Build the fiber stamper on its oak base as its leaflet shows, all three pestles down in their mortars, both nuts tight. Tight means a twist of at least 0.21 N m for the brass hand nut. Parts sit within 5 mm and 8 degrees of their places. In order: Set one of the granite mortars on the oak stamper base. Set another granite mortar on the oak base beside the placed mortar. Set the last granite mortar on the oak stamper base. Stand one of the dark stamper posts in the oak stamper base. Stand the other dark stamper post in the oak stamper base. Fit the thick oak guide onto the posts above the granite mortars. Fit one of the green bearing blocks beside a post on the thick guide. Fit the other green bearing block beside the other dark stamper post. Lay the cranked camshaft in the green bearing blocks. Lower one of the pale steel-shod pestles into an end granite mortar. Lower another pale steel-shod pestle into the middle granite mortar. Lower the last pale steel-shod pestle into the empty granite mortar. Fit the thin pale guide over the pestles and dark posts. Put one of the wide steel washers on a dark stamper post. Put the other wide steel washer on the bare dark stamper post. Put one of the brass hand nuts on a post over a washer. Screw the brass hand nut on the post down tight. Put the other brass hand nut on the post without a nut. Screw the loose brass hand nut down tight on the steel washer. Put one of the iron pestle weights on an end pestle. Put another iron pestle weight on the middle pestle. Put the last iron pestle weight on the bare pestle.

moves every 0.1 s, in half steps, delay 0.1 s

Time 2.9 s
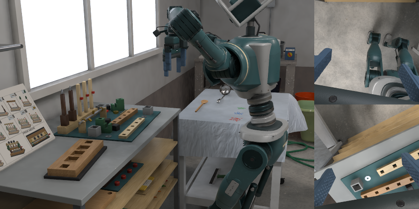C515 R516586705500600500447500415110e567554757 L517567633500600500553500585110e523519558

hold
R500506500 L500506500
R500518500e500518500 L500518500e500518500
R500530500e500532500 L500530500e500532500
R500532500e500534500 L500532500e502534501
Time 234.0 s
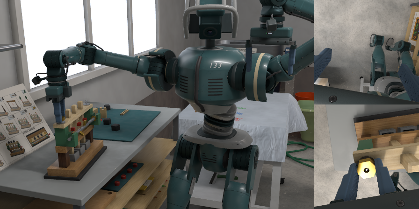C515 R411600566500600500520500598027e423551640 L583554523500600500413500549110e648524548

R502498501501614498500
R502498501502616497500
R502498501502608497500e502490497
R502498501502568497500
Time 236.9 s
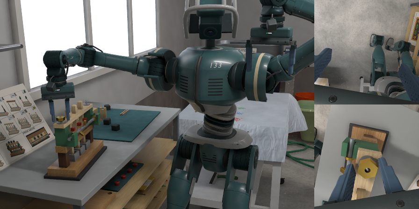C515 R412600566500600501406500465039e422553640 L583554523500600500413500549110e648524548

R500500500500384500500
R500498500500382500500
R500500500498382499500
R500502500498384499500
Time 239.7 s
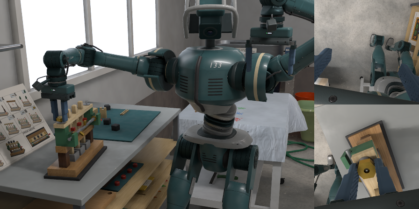C515 R411600566499600501410499544027e422553640 L582554523500600500413500549110e648524548

R502500501501616498500
R502500501502616497500e502492501
R502500501502618497500
R503500499501618498500
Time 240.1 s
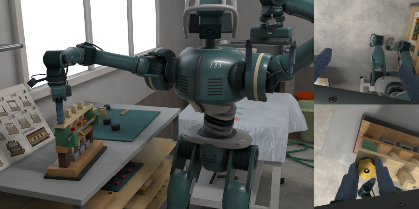C515 R411600566500600500487500599027e423551640 L582553523500600500413500549110e648524548

R502500501501618498500
R502500501501616498500e503490499
R502500501501616498500
R503500499502618497500
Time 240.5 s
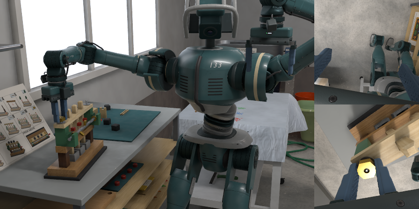C515 R411600566499600499560501580027e423550641 L583554523500600500413500549110e648524548

R502500501502610497500
R502500501502568497500
R502500501502524497500
hold
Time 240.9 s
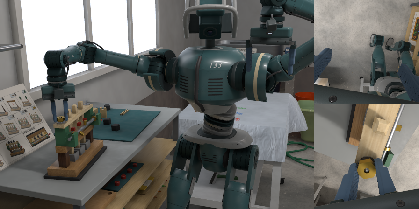C515 R411600566499600499596501530027e423549641 L583554523500600500413500549110e648524548

hold
R503500499501500498515
R503500499501500498512
hold
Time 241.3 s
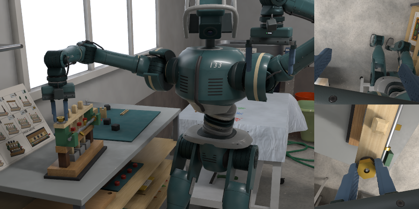C515 R412600565499600499596501529035e423549641 L583554523500600500413500549110e648524548

hold
R499500502501492498500
R499500502501452498500
R500500500498408499500e500500500
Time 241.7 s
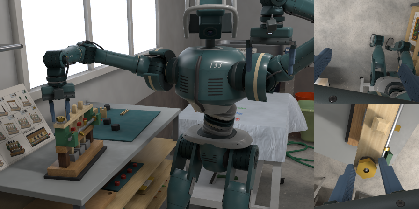C515 R412600566500600500593500536039e423549640 L583554523500600500413500549110e648524548

R500500500498388499500
R500498500500384500500
R500500500500382500500
R500500500498384499500
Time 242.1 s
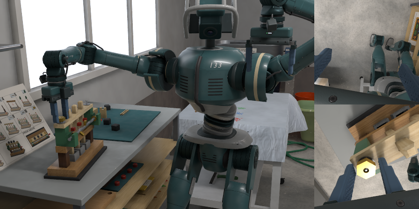C515 R412600566501600500527499596039e423551640 L583554523500600500413500549110e648524548

R499500502498384499500e499502502
R500500500498384499500
R501500498498384499500
R500502500500384500500
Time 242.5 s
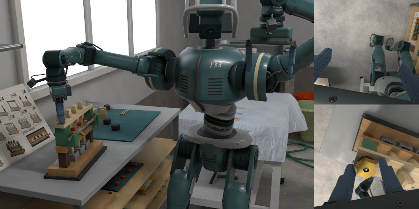C515 R412600566501600501453500588039e423551640 L583553523500600500413500549110e648523548

R497500501499384502500e500502500
R499500502498382499500
R500500500498384499500
R500500500498384499500
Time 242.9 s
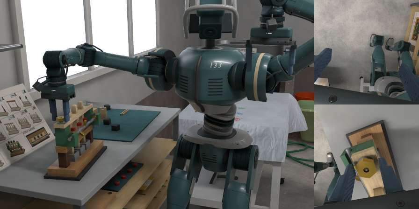C515 R412600566500600501402500520039e422553640 L583554523500600500413500549110e648524548

R500500500500384500500e500500500
R500500500500384500500
R500500500498384499500
R500500500498384499500
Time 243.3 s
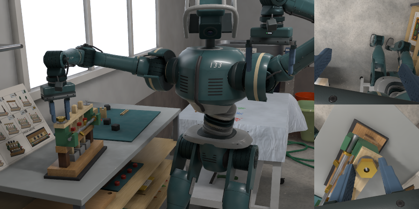C515 R412600566500600501421500438039e422553640 L583554523500600500413500549110e648524548

R500500500500382500500e500500500
R500500500500384500500
R501500498498384499500
R500500500498384499500
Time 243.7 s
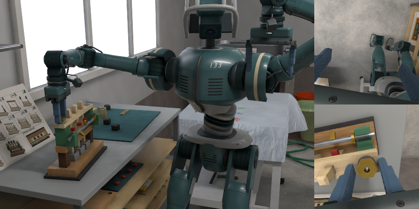C515 R412600566499600500508500400039e422555640 L583554523500600500413500549110e648524548

R500500500500384500500e500500500
R500500500500390500478
R500498500500432500500
R500500500500476500500
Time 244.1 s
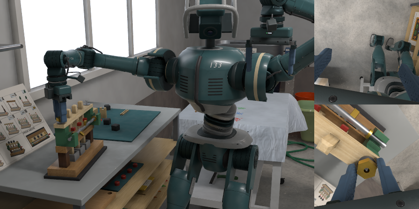C515 R412600566500600500572500430027e422555640 L583554523500600500413500549110e648524548

R498500499500496500500
R500500500500508500500
R500500500500548500500
R500500500502592501500
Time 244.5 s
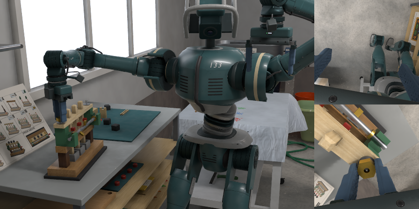C515 R412600566500600500568500427027e422555640 L583554523500600500413500549110e648524548

R500502500502614501500e502490497
R499502502502616501500
R499502502502616501500
R499502502503618499500
